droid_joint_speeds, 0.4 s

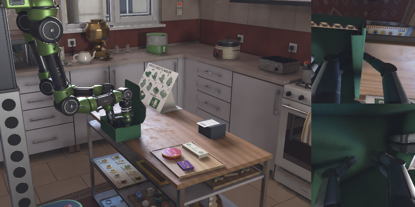R joints -12 3 89 -9 -93 -80, 467 -82 831, 2 52 -85, -4 85 52, 30, tips 0 -24 146, 12 23 146, -12 23 147. L joints -34 5 86 -37 -105 -57, 445 55 825, 17 -3 -98, -2 100 -3, 4, tips 0 5 142, 12 -16 145, -12 -16 145. Torso joints 699. Base. Camera -244 -1893 1631, 43 84 -32, 89 -46 0

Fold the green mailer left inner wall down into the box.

[0.00, 0.00, 0.00, 0.00, 0.00, 0.00, 0.59, 0.000, 0.000, 0.000, 0.000, 0.000, 0.000, 0.000, 0.000, 0.000, 0.02, -0.01, 0.05, -0.01, -0.01, -0.03, 1.00, 0.000, -0.009, 0.001, 0.000, 0.004, 0.000, 0.000, 0.003, -0.001, 0.000, 0.000, 0.000, 0.000]
